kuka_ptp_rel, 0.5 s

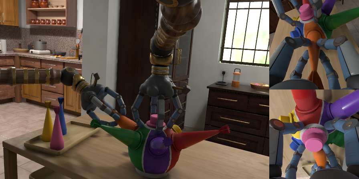R joints 12 66 -99 72 70 -75 -93, 695 54 179, 0 0 -100, -92 39 0, 81, tips 0 -50 179, 51 -1 178, 0 50 178, -51 -1 179. L joints -61 -21 62 100 75 -58 43, 603 185 171, 51 -72 -47, -63 -68 37, 30, tips 0 25 178, 24 0 179, 0 -25 178, -25 0 179. Torso joints 592. Camera 228 -653 466, 46 87 -19, 89 -46 6

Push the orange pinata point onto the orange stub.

R: PTP_REL {A1 -0.22, A2 -0.07, A3 0.06, A4 0.15, A5 -0.10, A6 -0.09, A7 0.36}
R: GRIP(79.3)
R: SET_thumb({thumb_x 0.0, thumb_y -0.5, thumb_z -1.0})
R: SET_index({index_x -1.4, index_y 1.6, index_z 1.0})
R: SET_ring({ring_x 0.7, ring_y 1.0, ring_z 0.5})
L: PTP_REL {A1 -0.86, A2 1.02, A3 0.62, A4 -0.52, A5 -0.95, A6 -0.02, A7 0.29}
L: GRIP(15.3)
